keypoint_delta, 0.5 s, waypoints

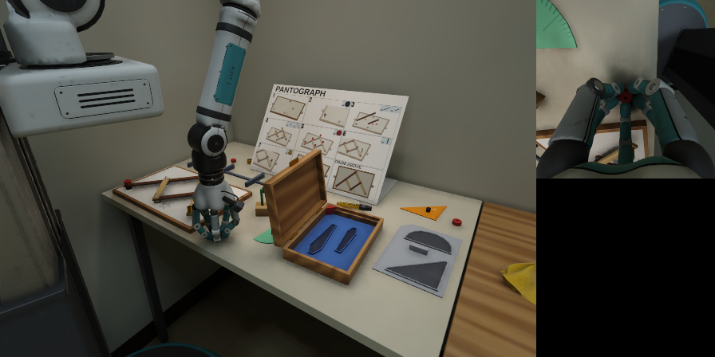R -142 467 666, 0 100 0, -98 0 17, 22, tips 0 -18 147, 19 -6 147, 12 16 147, -11 15 147, -18 -6 147. Base. Camera 1266, -1 43 90, 100 2 0

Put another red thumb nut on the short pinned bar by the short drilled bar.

R500501500480499504518499497t500506497i492503496m495494496r505492496l508503496
